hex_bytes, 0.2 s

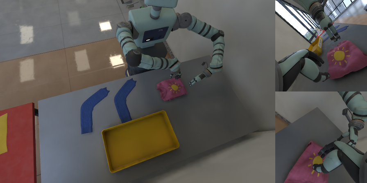R 321 876 497, -21 98 -4, 97 21 9, 30, tips 12 18 104, 18 61 105, 3 61 105. L 465 885 450, -24 96 -12, 78 26 57, 31, tips 13 -18 104, 18 -61 105, 3 -61 105. Base. Camera 998, 4 92 39, 100 -4 0

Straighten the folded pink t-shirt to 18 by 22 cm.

83C93F80F8627EB7849237FF7F07FF80080C8008008108007F67F485C87582B8D08FF7FF8118008007F28008007ED800800800800
